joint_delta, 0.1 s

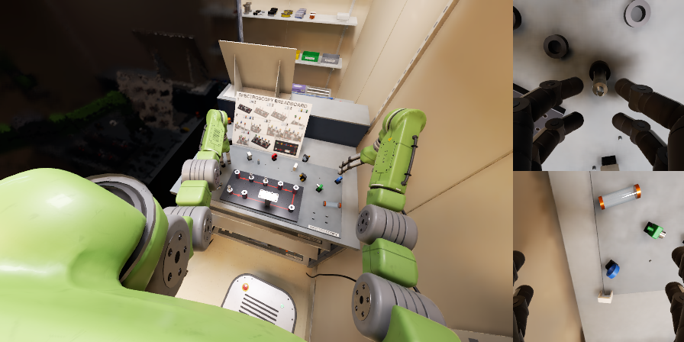R joints 0 35 36 46 111 158 21, 641 -198 201, 1 0 -100, 0 100 0, 126, tips 18 -74 147, 18 74 147, -18 74 147, -18 -74 147. L joints 23 32 38 22 143 113 -25, 602 421 62, 0 0 -100, 82 57 0, 27, tips 18 22 147, 18 -21 146, -18 -22 146, -18 22 146. Torso joints 780. Base. Camera 105 30 759, 56 23 -80, 39 -92 0

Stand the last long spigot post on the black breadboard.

Rt500500500i500500500m500500500r500500500 L500499501501500500500499t500499500i500501500m500501500r500499500
